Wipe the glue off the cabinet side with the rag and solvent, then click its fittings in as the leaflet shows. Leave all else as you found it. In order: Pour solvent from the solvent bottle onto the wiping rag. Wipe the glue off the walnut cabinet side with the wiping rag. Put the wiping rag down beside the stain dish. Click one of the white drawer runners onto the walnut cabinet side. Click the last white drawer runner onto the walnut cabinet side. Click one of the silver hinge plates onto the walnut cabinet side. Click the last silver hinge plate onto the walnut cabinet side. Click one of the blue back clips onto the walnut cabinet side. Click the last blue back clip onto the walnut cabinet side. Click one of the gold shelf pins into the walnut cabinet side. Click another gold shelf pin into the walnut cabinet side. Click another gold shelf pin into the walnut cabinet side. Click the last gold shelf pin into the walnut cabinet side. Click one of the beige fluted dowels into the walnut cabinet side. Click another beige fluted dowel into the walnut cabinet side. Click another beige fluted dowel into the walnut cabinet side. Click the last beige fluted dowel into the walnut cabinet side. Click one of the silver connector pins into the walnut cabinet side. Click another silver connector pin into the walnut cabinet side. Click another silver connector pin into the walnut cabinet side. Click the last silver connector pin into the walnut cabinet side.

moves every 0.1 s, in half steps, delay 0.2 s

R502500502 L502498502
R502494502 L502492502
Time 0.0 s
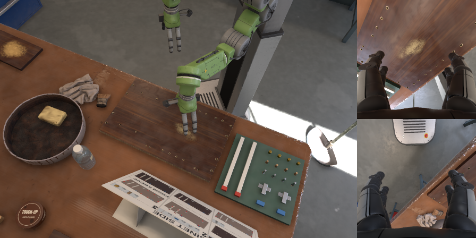C560 R499721478500600500525500403126t518426647i518574647m482574647r482426647e539685538 L514736384500600500475500597126t518574647i518426647m482426647r482574647e562693441

R502480502e500480500 L502480502e500482500
R502462502e500464500 L502462502e500466500
R502450502e498456498 L500448500e500454500
R502450502e498456498 L500448500e500452500
R502452502e500456500 L502452502e500454500
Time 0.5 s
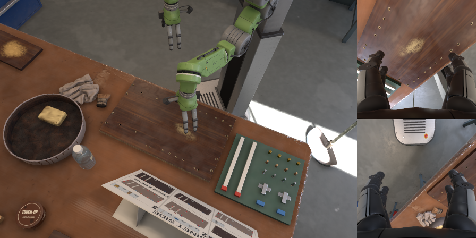C560 R499716478500600500525500403126t518426647i518574647m482574647r482426647e539682538 L515731384500600500475500597126t518574647i518426647m482426647r482574647e562689441

R500462500e502458502 L502464502e502460502
R500480500e502474502 L502480502e502476502
hold
R502500502
hold
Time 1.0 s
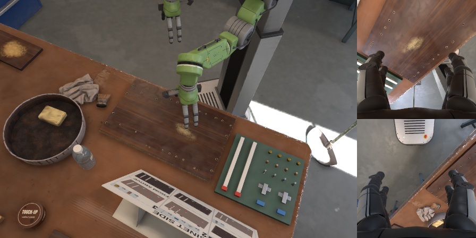C560 R499707478500600500525500403126t518426647i518574647m482574647r482426647e539671538 L515722384500600500475500597126t518574647i518426647m482426647r482574647e562678441

hold
R502498502
L498498502500504500500
L494500503500514500500
L488500503500526500500
L481502504500536500500
L475502506500548500500
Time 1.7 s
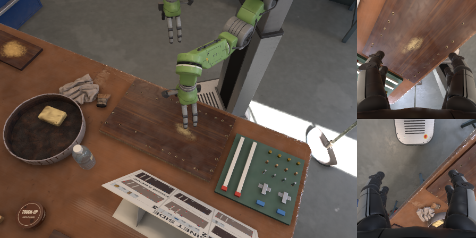C560 R499707478500600500525500403126t518426647i518574647m482574647r482426647e539671538 L514722384500600500479500598126t518574647i518426647m482426647r482574647e561679441

L467502509500558502500
L463502510500568502500
L457502512500576500500
L452502513500586500500
L448500517500592500500e473500487
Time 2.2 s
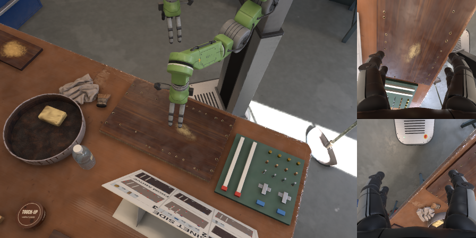C560 R499707478500600500525500403126t518426647i518574647m482574647r482426647e539671538 L506723385500600500524500597126t518574647i518426647m482426647r482574647e558681439

L444500520500598502500
L441498522500600502500
L441498524500604502500
L439496528500606502500
L439496530500606500500
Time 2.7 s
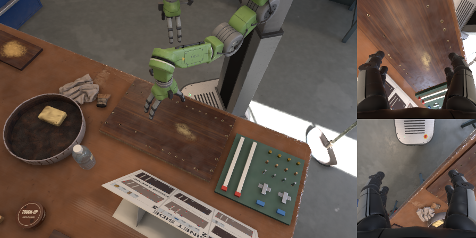C560 R499707478500600500525500403126t518426647i518574647m482574647r482426647e539671538 L492724389501600500588500548126t518574647i518426647m482426647r482574647e551682435

L440494532500604500500e462494494
L442492534502602502500
L446490537502598502500
L448490535500590502500
L452490533500582502500
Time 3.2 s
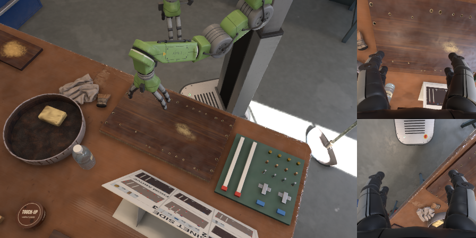C560 R499707478500600500525500403126t518426647i518574647m482574647r482426647e539671538 L478723396501600500594499466126t518574647i518426647m482426647r482574647e541682433

L459492532500576500500
L465492531500566500500
L471492527500556502500e478492504
L478492522500544502500e483492504
L484494516500534502500e486496503
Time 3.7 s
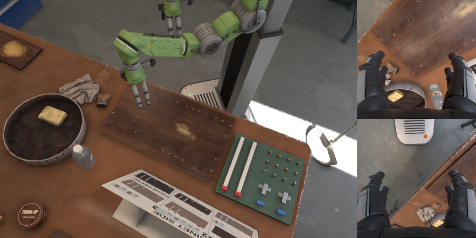C560 R499707478500600500525500403126t518426647i518574647m482574647r482426647e539671538 L465721405501600500540500408126t518574647i518426647m482426647r482574647e532681434

L491496511500522500500e490500501
L495496506e494498499
Le496498500
L502498502500500502500
hold
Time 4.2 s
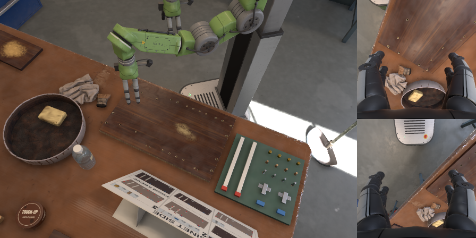C560 R499707478500600500525500403126t518426647i518574647m482574647r482426647e539671538 L460720409501600500514500401126t518574647i518426647m482426647r482574647e529680434

hold
B500500502
B502499509
B504499518
B506498529
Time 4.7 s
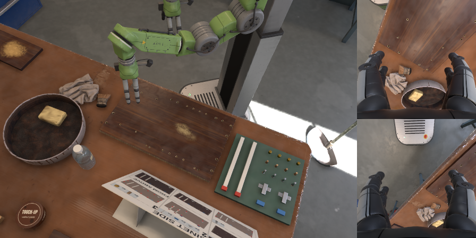C560 R499707478500600500525500403126t518426647i518574647m482574647r482426647e539671538 L460720409500600500514500401126t518574647i518426647m482426647r482574647e530680434

B508498538
B510497548
B512497556
B513496563
B515496569
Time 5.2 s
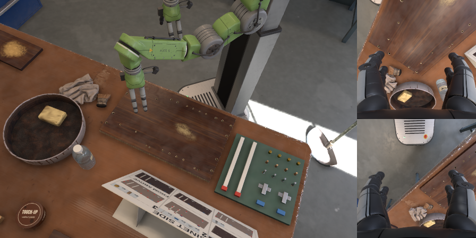C560 R498707470500600500536500407126t518426647i518574647m482574647r482426647e531671534 L468720397500600500525500403126t518574647i518426647m482426647r482574647e534680430

B516496575
B517496580
B517496583
B518496585
B518496586
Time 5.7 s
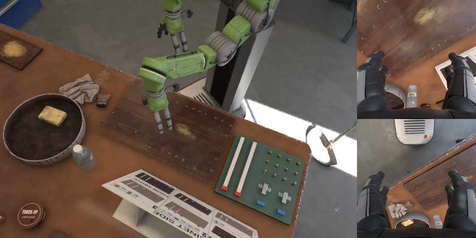C560 R501707451500600500558500419126t518426647i518574647m482574647r482426647e517671522 L490720373500600500548500412126t518574647i518426647m482426647r482574647e545680422

B518496585
B518496584
B517495581
B516496576
B515496570
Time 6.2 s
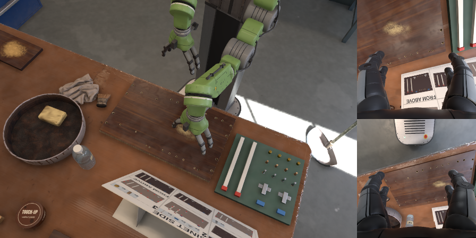C560 R509707432500600500578500437126t518426647i518574647m482574647r482426647e504671502 L520720354500600500570500429126t518574647i518426647m482426647r482574647e561680415

B513497564
B511497558
B510497549
B509497540
B507498530
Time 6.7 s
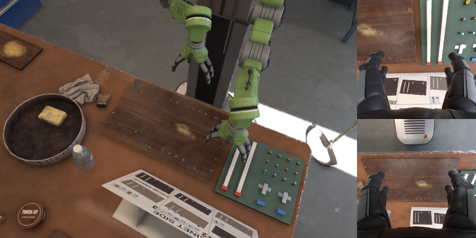C560 R522707416500600500592500461126t518426647i518574647m482574647r482426647e499671485 L554720344500600500587500451126t518574647i518426647m482426647r482574647e575680414

B504499520
B502499510
hold
hold
hold
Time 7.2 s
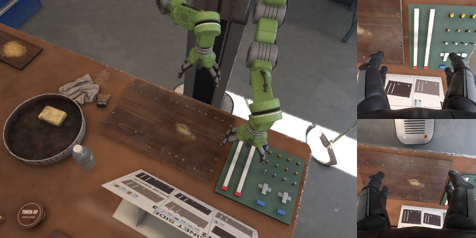C560 R527707411500600500596500470126t518426647i518574647m482574647r482426647e497671477 L566720342500600500591500460126t518574647i518426647m482426647r482574647e581680415

hold
hold
R475500487492506503500t500504500i500496500m500496500r500504500
R451502471483512504500t500509500i500491500m500491500r500509500
R426508456477516508500t500512500i500489500m500489500r500511500
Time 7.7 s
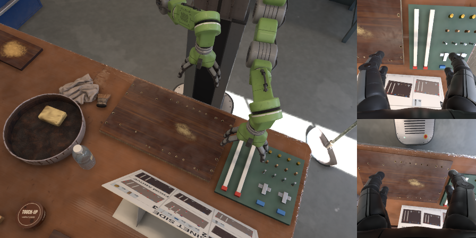C560 R527707411500600500596500470126t518426647i518574647m482574647r482426647e497671477 L566720342500600500591500459126t518574647i518426647m482426647r482574647e580680415

R413516449473520511500t500510500i500489500m500489500r500511500e493542507
R405520444471522513500t500507500i500496500m500496500r500504500
R403524442470522515500t500505500i500496500m500496500r500504500
R406528440470522517500t500498501i500495501m500495501r500505501
R407532442470522519500t500508502i500477501m500477501r500523501
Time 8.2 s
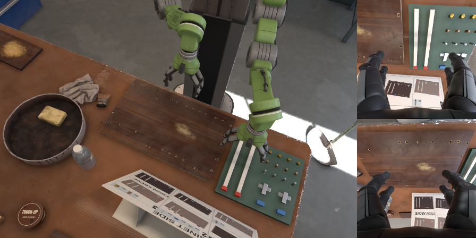C560 R509710400492598482590500457104t518440647i518560647m482560647r482440647e496681479 L566720342500600500591500460126t518574647i518426647m482426647r482574647e580681415

R407534442470522519500t500500499i500499499m500499499r500501499
R407536442472522519500t500506500i500493500m500493500r500507500
R409538442474522521500t500497499i500510499m500510499r500490499
R411540443474522521500t500498499
R411542443473522523500r500493499
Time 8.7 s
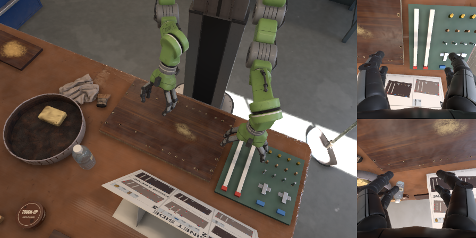C560 R484719384472589463580500440090t518445647i518550647m482550647r482450647e495692478 L566720342500600500591500459126t518574647i518426647m482426647r482574647e580681415

R411544445473522523500i500503499m500503499
R411544445475522526500
R413546445477520526500
R413548443477520526500
R413548445477522526500
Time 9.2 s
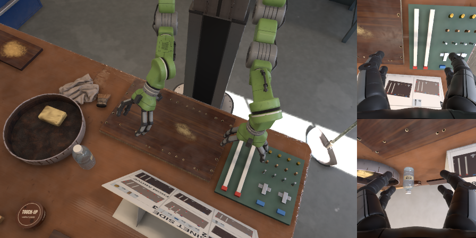C560 R460729369448572455566500425098t518443646i518557647m482557647r482443647e494697473 L566720342500600500591500459126t518574647i518426647m482426647r482574647e580681415

R417548447479522528500
R423546452481520526500
R442536462486516523500
R460524476490512517500
R481512488
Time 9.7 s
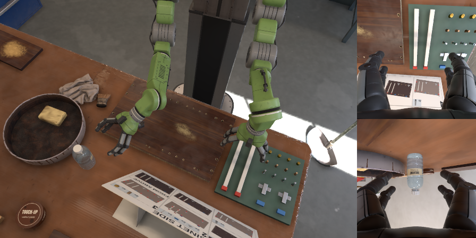C560 R437741355425550457550500413098t518443646i518557647m482557647r482443647e492699458 L566720342500600500591500459126t518574647i518426647m482426647r482574647e580681415

hold
hold
hold
hold
hold
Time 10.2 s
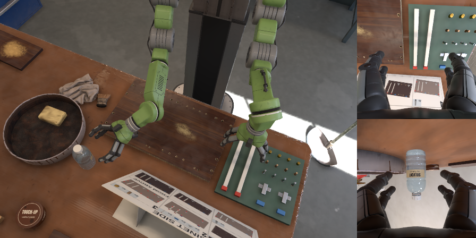C560 R431744351419542459545500411098t518443646i518557647m482557647r482443647e490697451 L566720342500600500591500459126t518574647i518426647m482426647r482574647e581681415

R475504489t500507500i500495500m500495500r500505500
R450508479r500510500
R433510469i500495500m500495500r500505500
R433510469i500495500m500495500r500505500
R444508474i500495500m500495500r500503500
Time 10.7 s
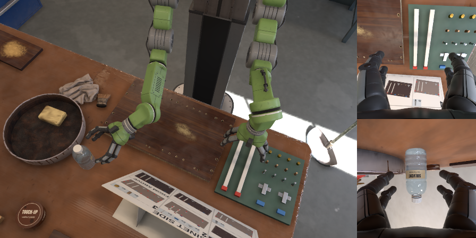C560 R426745349419542459545500411090t518448646i518554646m482554646r482447647e488696448 L566720342500600500591500459126t518574647i518426647m482426647r482574647e580681415

R463504484t500501500i500496500m500496500
R483500494t500502500
Rt500501500i500496500m500496500r500504500
R500498502t500509500i500485499m500485499r500515499
Rt500501500i500498500m500498500r500502500
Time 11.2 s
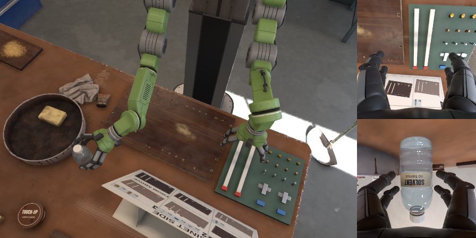C560 R414747343419542459545501411082t518450646i518548646m482548646r482452647e482691438 L566720342500600500591500459126t518574647i518426647m482426647r482574647e581681415

Rt500501500i500503500m500503500r500496500
Rt500497500
Rt500499500
R502496504i500502500m500502500
hold
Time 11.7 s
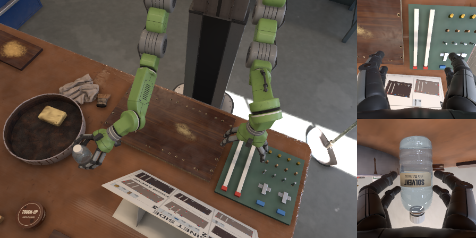C560 R414747343419543459546500411076t518453646i518545646m482545646r482455647e482691438 L566720342500600500591500459126t518574647i518426647m482426647r482574647e581681415

hold
hold
hold
Rt500506500i500495500m500495500r500505500
hold
Ri500495500m500495500r500505500
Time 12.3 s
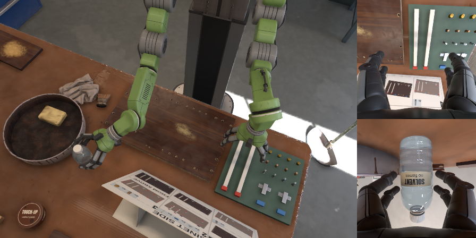C560 R414747343419543459546500411077t518453646i518547646m482547646r482453647e482691438 L566720342500600500591500459126t518574647i518426647m482426647r482574647e581681415

Rt500505500i500495500m500495500r500505500
Rt500505500i500495500m500495500r500505500
Rt500505500i500495500m500495500r500505500
Rt500505500i500495500m500495500r500505500
Rt500499500i500500501m500495500r500505500
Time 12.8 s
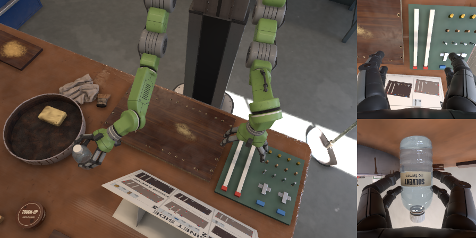C560 R414747343419543459546500411061t518462647i518539646m482539646r482461647e482691438 L566720342500600500591500459126t518574647i518426647m482426647r482574647e581681415

Rt500499500m500495500r500505500
Rm500495500r500505500
Ri500500499m500501500r500505500
Rt500501500i500498499m500499500r500501500
Rt500505500i500493499m500493499r500506499
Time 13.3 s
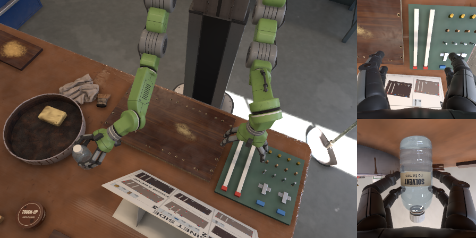C560 R414747343419543459546500411061t518462647i518539647m482534647r482467647e482691438 L566720342500600500591500459126t518574647i518426647m482426647r482574647e581681415

Rt500507499i500490499m500490498r500508498
Rt500507499i500490499m500490498r500509498
hold
R500486504m500492499
R499466506502500502500
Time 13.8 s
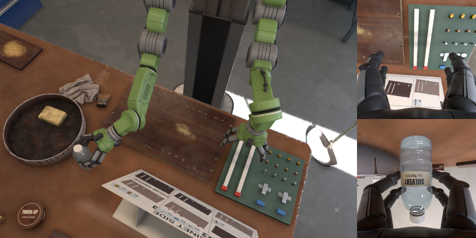C560 R414747343419543459546500411056t518464646i518536646m482532646r482469646e482691438 L566720342500600500591500459126t518574647i518426647m482426647r482574647e581681415

R496438516503504508500m500494499
R491416533509506513500
R484412559514510518500
R476426580518512520500
R468448597520514522500
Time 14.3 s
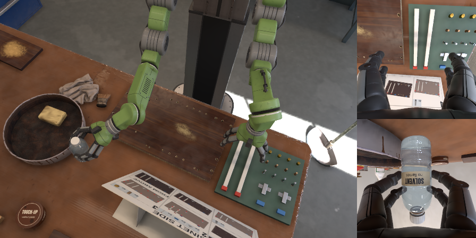C560 R412734348416540463543507410054t518465646i518535646m482531646r482470646e484693443 L566720342500600500591500459126t518574647i518426647m482426647r482574647e581681415

R465466605522516522500
R465478611524516523500
R462486613524516521500
R462494613526516519500
R464498613526514517500
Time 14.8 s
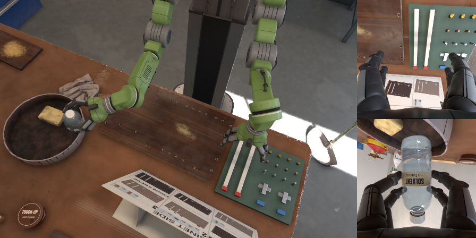C560 R404724373407530480529531410054t518466646i518535646m482531646r482470646e486697458 L566720342500600500591500459126t518574647i518426647m482426647r482574647e581681415

R464502613528514517500
R464504613531514515500
R465508611533516513500
R465510611535516512500
R465512607537516512500
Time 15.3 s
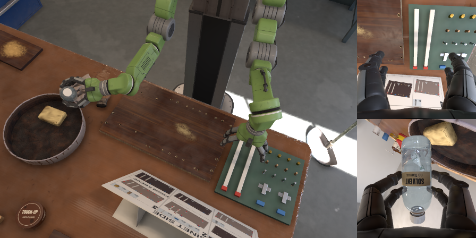C560 R396724399402521495515553417053t518466646i518535646m482531646r482470646e489701472 L566720342500600500591500459126t518574647i518426647m482426647r482574647e580681415

R468514601537514510500
R470516593537514508500
R473518586538514504500
R476520576540512502500
R479522566540512502500
